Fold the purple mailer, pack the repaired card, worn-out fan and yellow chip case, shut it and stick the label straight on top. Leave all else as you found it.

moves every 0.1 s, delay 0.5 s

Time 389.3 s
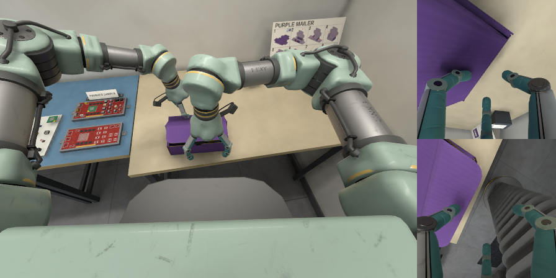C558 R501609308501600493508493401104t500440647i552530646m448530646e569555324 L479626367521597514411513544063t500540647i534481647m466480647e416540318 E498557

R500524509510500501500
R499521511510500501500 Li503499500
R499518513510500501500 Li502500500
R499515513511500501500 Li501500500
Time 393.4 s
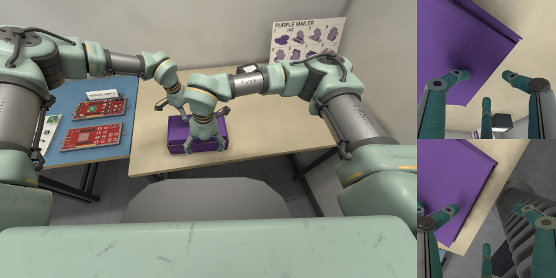C558 R498623322499600501509501400105t500439646i552530646m448530646e568559324 L480630366521597514411513544065t500540647i537479647m466480647e417543318 E498557

L488483492
Rt500503501 L497494497500500500500
L500498499
hold
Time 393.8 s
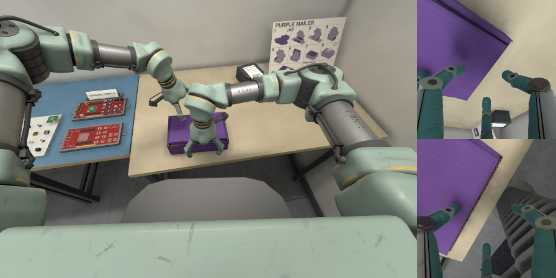C558 R498632321499600500509500400105t500439646i552530646m448530646e568565323 L476621364521597515411513544072t500540647i547477648m466480647e412537315 E498557

R501500498t500502500
R506488500t500509500i492495500m508495500 L495498490500508503500t500491500i493504500m507504500
R514467504t500512500i489493500m511494500 L484497476501521507500t500488500i489506500m510506500e492489493
R528452512i489494500m511494500 L474495462501534511500t500488500i489506500m511506500
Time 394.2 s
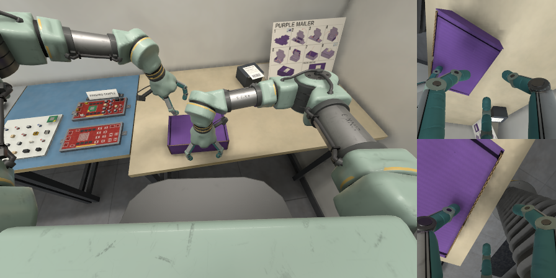C558 R498635321499600500509500400105t500439647i552530646m448530646e568567323 L470614362521597515411513544064t500540647i536479647m466480647e406532312 E498557

R545453520t500506500i489494500m510494500 L469494453501541513500t500497499i496502499m504502499
R560462526t500503500i489494500m510494500 L468494450500544514500t500487496i485509494m516509494
R568469530t500504500i490494500m510494500 L468494450498544513500t500498499i497502499m503501499
R570471531t500511500i490494500m510494500 L468494451497544512500t500489497i487508495m513507495e481489482
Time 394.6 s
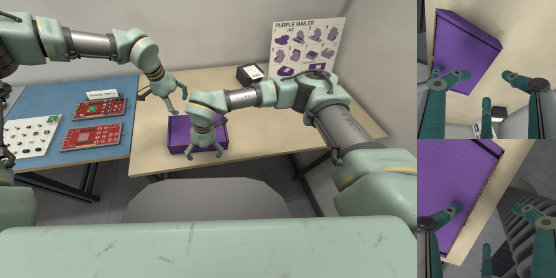C558 R498635320499600500509500400101t500442647i551529646m449530646e568567323 L470614362521597515412512545061t500539647i534480647m467481647e406531311 E498557

R570473531t500512500i490494500m510494500 L467494451496545511500t500503502i504498503m496497503e479493481
R557477525t500512500i490494500m510494500 L473496459496537509500t500496499i495503498m505503498e482498485
R535485515t500513500i496498500m504497500 L482497474497524506500t500505502i506496503m493496503e490500492
Rt500508500i496498500m504497500
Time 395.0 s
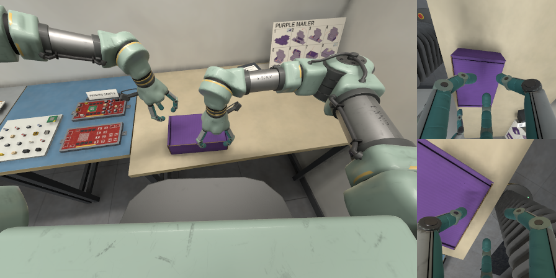C558 R510621326499600500509500400074t500452647i537522646m462522646e581556322 L460613348513599509437501578037t500527646i523486645m478487645e400525306 E498557

R503498501t500506500 Lt500504502
Rt500503499i496498499m504498499
Rt500508497i490494496m510494496 Lm499500501
Rt500503499i497498499m503498499
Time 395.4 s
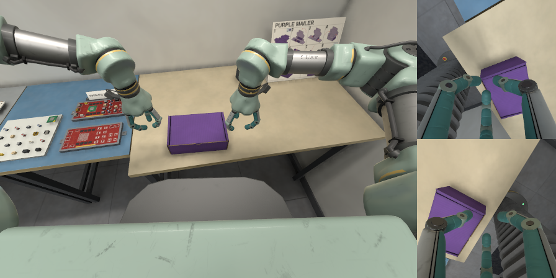C558 R533612336499600500509500400048t500464647i525515646m474515647e600548314 L448611333503600502482499598025t500522645i517490645m483490645e392521299 E498557

Rt500500501i502501501m498501501
L501498498
Rt500498501
L501498499
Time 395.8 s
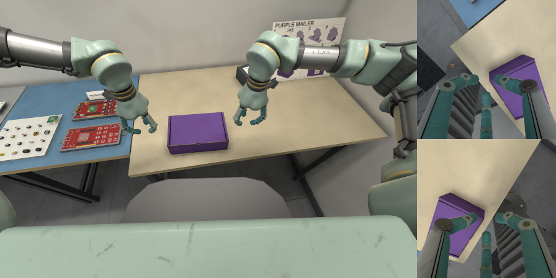C558 R536611338499600500509500400035t500474647i522513646m478513646e603547313 L446611330500600500491500600033t500525647i521487646m479487646e391522299 E498557

hold
hold
B500496503
B502484512
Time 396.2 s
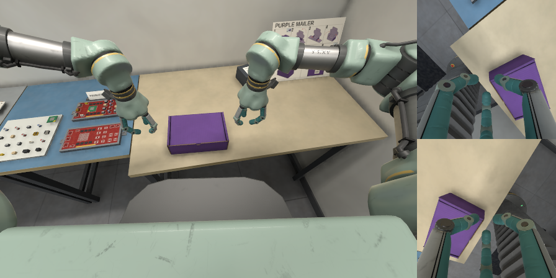C558 R536611338499600500509500400031t500476647i520512646m480511646e602547313 L446611330500600500491500600034t500525647i521487646m478487647e391521299 E498557

B504468524
B505456534
B505451537
B505455534
B504467525
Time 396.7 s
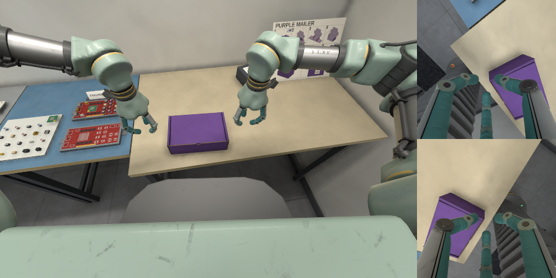C558 R537611338500600500509500400033t500475647i521512646m478512646e603547312 L447611330500600500491500600034t500525647i521487646m478487647e392521299 E498557

B502484512
hold
hold
hold
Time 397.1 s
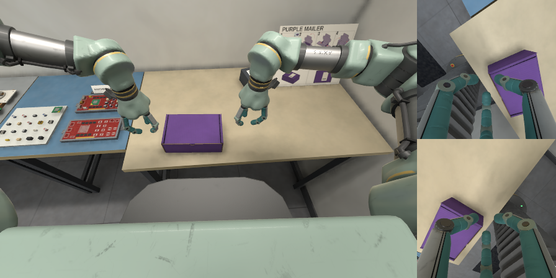C558 R537611338499600500509500400033t500475647i521512646m478512646e602547311 L447611330500600500491500600034t500525647i521487646m478487647e390521301 E498557

hold
hold
hold
hold
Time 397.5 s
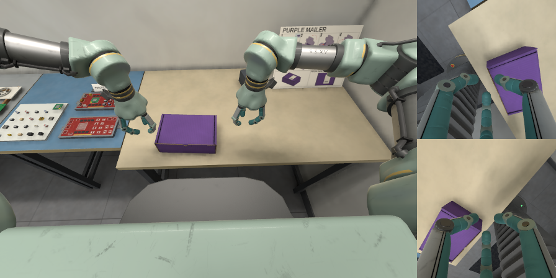C558 R535611338499600500509500400033t500475647i521512646m478512646e600547313 L445611330500600500491500600034t500525647i521487646m478487647e388522297 E498557

hold
hold
L498499498
hold
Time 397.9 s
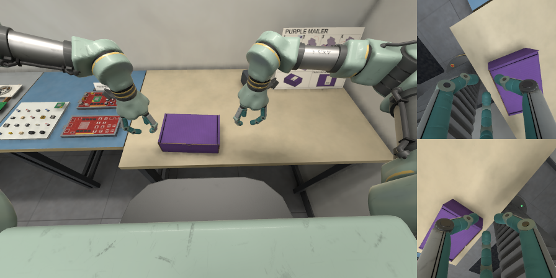C558 R537611338499600500509500400033t500475647i521512646m478512646e603547313 L447611330500600500491500600034t500525647i521487646m478487647e391521299 E498557

hold
hold
R500499499500499501500
R497501498499497502500
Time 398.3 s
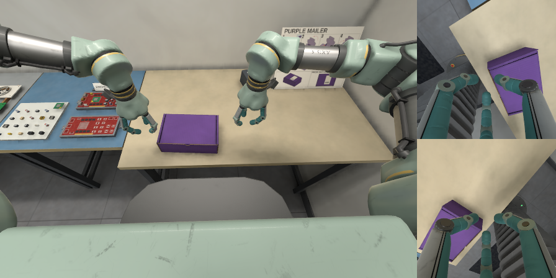C558 R536611338499600500509500400033t500475647i521512646m478512646e603547313 L447611330500600500491500600034t500525647i521487646m478487647e391521299 E498557

R493502497497494505500
R489505497496491508500e501507500
R485506497495488512500e503508499
R481507497495485517500e503512498
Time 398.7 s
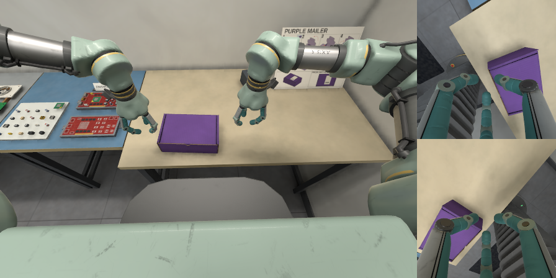C558 R536611338499600500509500400033t500475647i521512646m478512646e602547313 L447611330500600500491500600034t500525647i521487646m478487647e391521299 E498557

R477507497495483521500e505514497
R473505499496481526500e504517497
R470503503499481530500e505519496
R467500508502482533500e507522494
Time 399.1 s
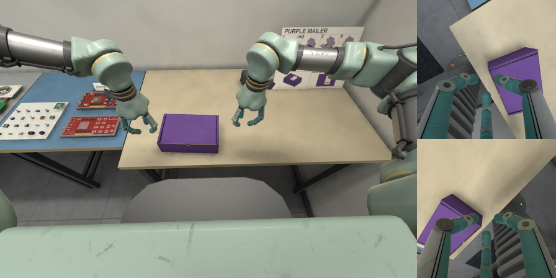C558 R534612338493600496516497401033t500475647i521512646m478512646e603548313 L447611330500600500491500600034t500525647i521487646m478487647e391522299 E498557

R467496516507485536500e506523494
R469493524511490538500e508524492
R475490534516495539500e508525491
R482488544521501537500e508526490
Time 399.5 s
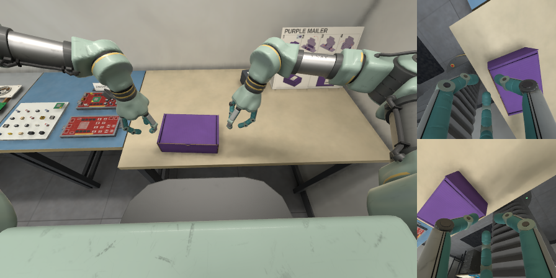C558 R525615337471595487536498407033t500475647i521512646m478512646e604552312 L447611330500600500491500600034t500525647i521487646m478487647e391521299 E498557

R493487555526507534500e508524490
R506490564529513529500e508524489
R520494571531519523500e508525488
R535500575531525516500e507525488
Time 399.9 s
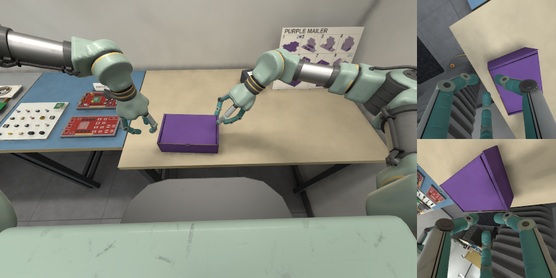C558 R513613343438577486547523415034t500475647i521512646m478512646e606559310 L447611330500600500491500600034t500525647i521487646m478487647e391521299 E498557

R550507575530529508500e507524487
R563515571527532501500e506522488
R572522564524533494500e506521487
R579528554520533488500e505519488
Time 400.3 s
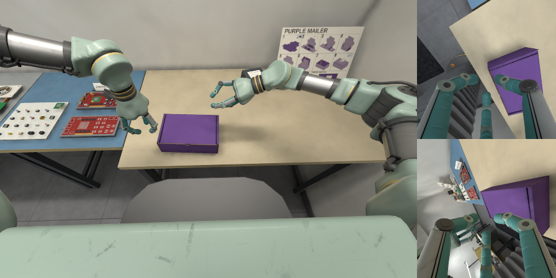C558 R510609362413549510526561425034t500475647i521512646m478512646e609566306 L447611330500600500491500600034t500525647i521487646m478487647e391521299 E498557

R582532544515531484500e505518488
R581534533511528482500e503517490
R577533523507525482500e503514491
R570532515504522482500e502511492
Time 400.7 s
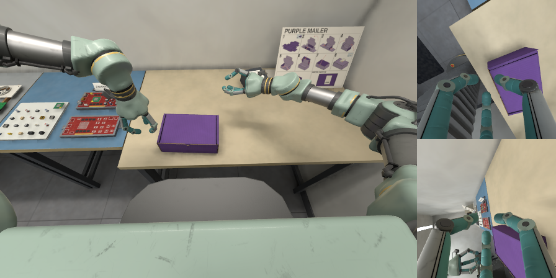C558 R527611388420531551498584446034t500475647i521512646m478512646e612573302 L447611330500600500491500600034t500525647i521487646m478487647e391521298 E498557

R561528508501519484500e501509494
R548523503499515486500e500507496
R535516500499511490500
R522510499499506493500
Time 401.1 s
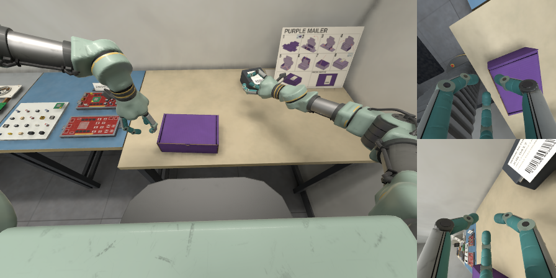C558 R554622404448531579498593462034t500475647i521512646m478512646e615579297 L447611330500600500491500600034t500525647i521487646m478487647e391521299 E498557

R511505499
hold
R500498499500501500500
hold
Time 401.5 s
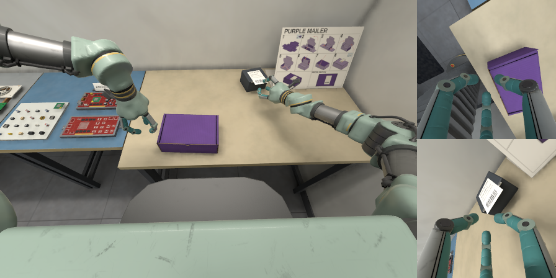C558 R575632407472537588507593463034t500475647i521512646m478512646e616582294 L447611330500600500491500600034t500525647i521487646m478487647e391521299 E498557

hold
hold
R495505512500499500500
R492511526500498500500
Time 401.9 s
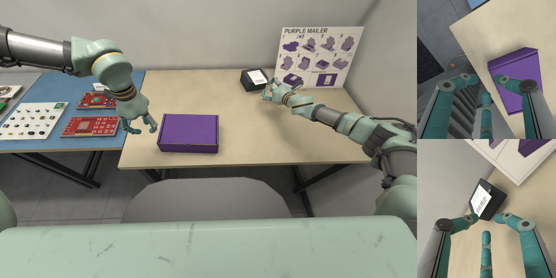C558 R580634407477539589510592462034t500475647i521512646m478512646e616583294 L447611330500600500491500600034t500525647i521487646m478487647e391521299 E498557

R488513539
R487511541
R488506534
R491501524
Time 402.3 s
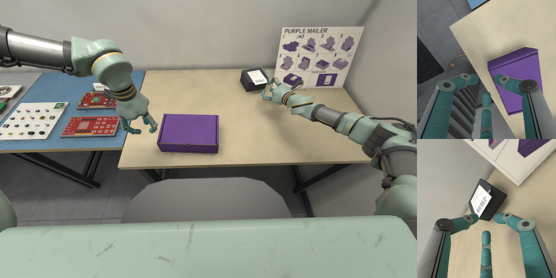C558 R580634407477539589510592462034t500475647i521512646m478512646e616583294 L447611330500600500491500600034t500525647i521487646m478487647e391521299 E498557

R496498512
hold
R500498499
hold
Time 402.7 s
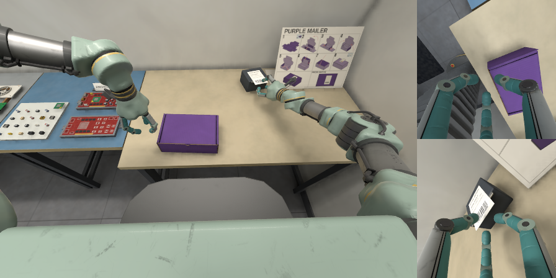C558 R576639420475539589510592462034t500475647i521512646m478512646e604586302 L447611330500600500491500600034t500525647i521487646m478487647e391521299 E498557

hold
hold
hold
hold
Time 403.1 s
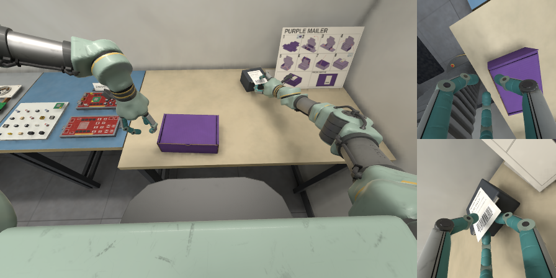C558 R575639425475539589510592462034t500475647i521512646m478512646e595587307 L447611330500600500491500600034t500525647i521487646m478487647e391521298 E498557

R498497497
hold
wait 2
Rt500505500i497498500m503498500
Rm504498500
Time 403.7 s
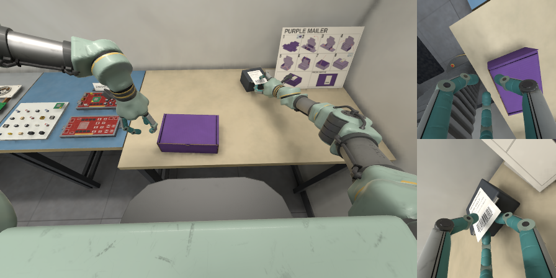C558 R575639425476539589510592462034t500475647i521512646m478512646e595587308 L447611330500600500491500600034t500525647i521487646m478487647e391521298 E498557

Rt500505500i496498500m504498500
Rt500505500i496498500m504498500
Rt500505500i496498500m504498500
Rt500505500i496498500m504498500
Rt500505500i496498500m504498500
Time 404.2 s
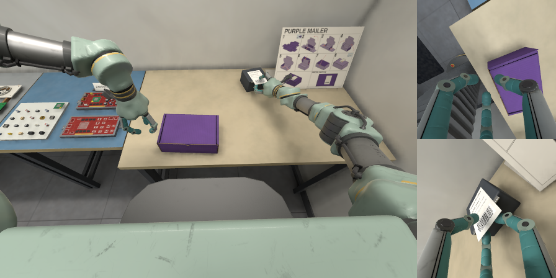C558 R574639425476539589510592462030t500477647i520512646m479512647e595587307 L447611330500600500491500600034t500525647i521487646m478487647e391521298 E498557

Rt500505500i496498500m504498500
Rt500505500i496497500m504498500
Rt500505500i496497500m504498500
Rt500505500i496497500m504497500
